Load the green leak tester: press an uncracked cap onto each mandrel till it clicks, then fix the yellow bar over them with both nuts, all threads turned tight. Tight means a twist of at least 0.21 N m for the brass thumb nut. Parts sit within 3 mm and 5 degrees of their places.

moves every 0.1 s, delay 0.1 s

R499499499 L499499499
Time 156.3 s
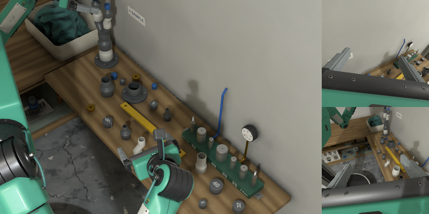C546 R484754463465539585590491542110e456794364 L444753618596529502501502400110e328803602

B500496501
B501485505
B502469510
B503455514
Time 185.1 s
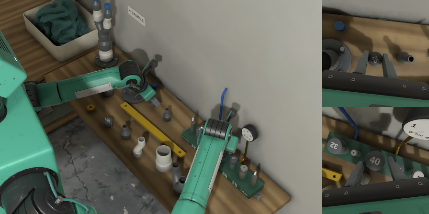C546 R546838522517590541592500462054e502799415 L488848590538589524555500416031e377812559

R491481464500517500500 L509459465500508500500
R490485461500518500500 L513464460500508500500e519500498
R489488460499518501500e501505470 L516470457500508500500e524503494
R489490459499518501500e505500468 L519474454500508500500e526497501
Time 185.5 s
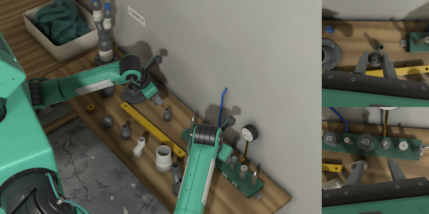C546 R542830507526590536580500440054e501804403 L493832575540589520545500411031e382811560

R489491458499518501500e507496466 L521479453500508500500e527492505
R488492458500518501500e505496467 L523484453500508500500e529489506
R488492458500518500500e507492467 L526488452500508500500e533490503
R487493458499518501500e510487467 L528491453500508500500e535493496
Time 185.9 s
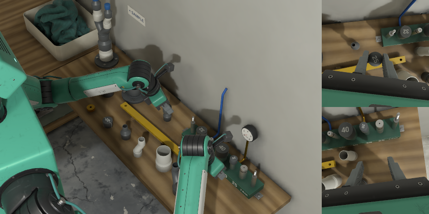C546 R538826490534590527561501421054e503803389 L503824556542589516535500406031e393809561

R488493457499518501500e512482467 L530495454500508500500e537490496
R488493457499518501500e512480468 L532498455500508500500e537491492
R488493458499518501500e512479470 L533501458499508500500
R487493459499518501500e512477471 L535504458499508499500
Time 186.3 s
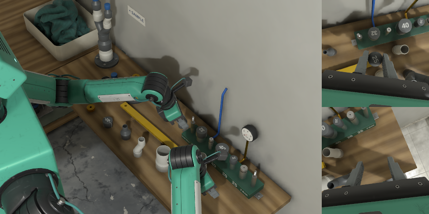C546 R533824472539590517539500408054e507797374 L516823537543590511524501403031e408805560

R488493462499515501500e509479473 L536507460500508499500e537489487
R490492467500511500500e506481476 L537508462500508499500e537485488
R493495480500507500500e504488486 L539510465500508500500
L539512465500508500500
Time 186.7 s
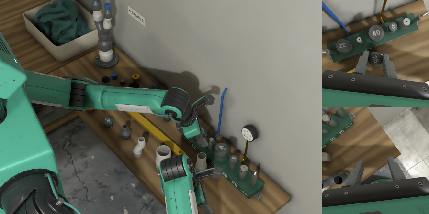C546 R529821457542590509520501402054e511788362 L532827521544590506512500401031e424801553

L540513466500508499500e536483480
L539513468499507499500e535480481
L535509472499506499500
L527506475500505500500
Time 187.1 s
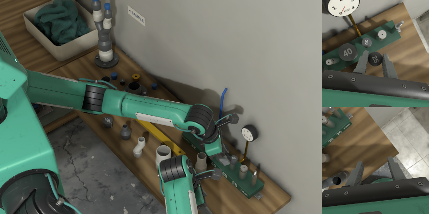C546 R528821456542591508518500402054e511787361 L550833507544590501501500400031e439795543

L515502484500503500500
hold
L499499501
hold
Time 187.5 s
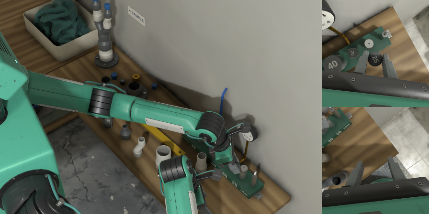C546 R528821456542591508519500402054e511787361 L556834501544590499498500400031e446792537

R499499500
hold
hold
L498499501
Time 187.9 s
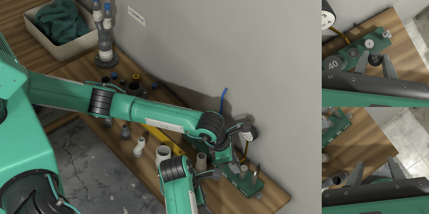C546 R529821456542591508519500402054e511787361 L556834501544590499498500400031e446792537

hold
L498499501
hold
hold
L513501507
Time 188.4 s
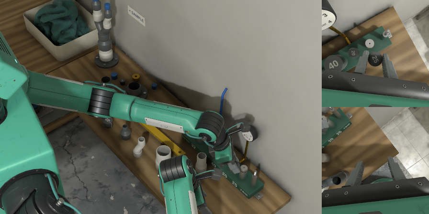C546 R528821456542591508519500402054e511787361 L556834501544590499498500400031e446792537

L526503513
L523503511
L510505505500500499500
L502508502
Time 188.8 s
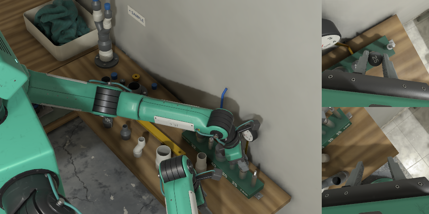C546 R529821456542591508519500402054e511787361 L564836505544590499498500400031e451788534

L499511501
L499515500
L499518500
L499517500
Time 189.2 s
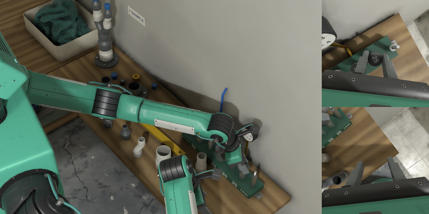C546 R528821456542591508519500402054e511787361 L564842505544590499498500400031e451789532

L498513500
L498509500
L498505500
hold
